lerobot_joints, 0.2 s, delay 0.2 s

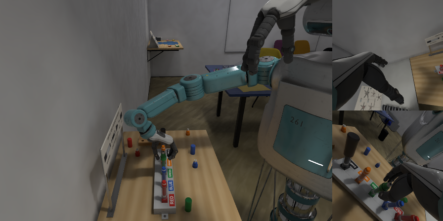R joints 79 37 -84 46 104 -109 -145, 474 -351 921, 0 0 -100, -91 41 0, 33, tips 15 23 125, 24 71 125, 7 71 125. L joints 123 7 -60 75 72 -115 61, 472 28 1383, 0 0 -100, -100 0 0, 96, tips 15 12 123, 21 -106 124, 4 -106 125. Torso joints 349. Base. Camera 834 252 1465, -48 -77 -43, -85 53 -1
{"right_j1.pos": 78.9, "right_j2.pos": 36.5, "right_j3.pos": -84.2, "right_j4.pos": 46.3, "right_j5.pos": 103.8, "right_j6.pos": -108.7, "right_j7.pos": -144.8, "right_grip.pos": 34, "right_thumb_x.pos": 15.3, "right_thumb_y.pos": 22.6, "right_thumb_z.pos": 124.6, "right_index_x.pos": 23.7, "right_index_y.pos": 70.7, "right_index_z.pos": 125.4, "right_middle_x.pos": 6.6, "right_middle_y.pos": 70.7, "right_middle_z.pos": 125.3, "left_j1.pos": 123.1, "left_j2.pos": 7.2, "left_j3.pos": -59.7, "left_j4.pos": 74.8, "left_j5.pos": 72.0, "left_j6.pos": -114.9, "left_j7.pos": 61.1, "left_grip.pos": 100, "left_thumb_x.pos": 15.2, "left_thumb_y.pos": 12.0, "left_thumb_z.pos": 123.1, "left_index_x.pos": 21.2, "left_index_y.pos": -105.7, "left_index_z.pos": 124.2, "left_middle_x.pos": 4.1, "left_middle_y.pos": -106.2, "left_middle_z.pos": 125.3, "t1.pos": 349.4, "forward.pos": 0.0, "left.pos": 0.0, "turn_left.pos": 0.0}

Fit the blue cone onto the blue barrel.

{"right_j1.pos": 78.5, "right_j2.pos": 37.2, "right_j3.pos": -83.5, "right_j4.pos": 46.2, "right_j5.pos": 104.4, "right_j6.pos": -107.8, "right_j7.pos": -142.8, "right_grip.pos": 18, "right_thumb_x.pos": 15.4, "right_thumb_y.pos": 29.9, "right_thumb_z.pos": 124.6, "right_index_x.pos": 23.7, "right_index_y.pos": 61.7, "right_index_z.pos": 125.4, "right_middle_x.pos": 6.6, "right_middle_y.pos": 61.8, "right_middle_z.pos": 125.3, "left_j1.pos": 123.1, "left_j2.pos": 7.2, "left_j3.pos": -59.7, "left_j4.pos": 74.8, "left_j5.pos": 72.0, "left_j6.pos": -114.9, "left_j7.pos": 61.1, "left_grip.pos": 100, "left_thumb_x.pos": 15.2, "left_thumb_y.pos": 12.0, "left_thumb_z.pos": 123.1, "left_index_x.pos": 21.2, "left_index_y.pos": -105.7, "left_index_z.pos": 124.2, "left_middle_x.pos": 4.1, "left_middle_y.pos": -106.2, "left_middle_z.pos": 125.3, "t1.pos": 349.4, "forward.pos": -0.2, "left.pos": -0.2, "turn_left.pos": 0.0}
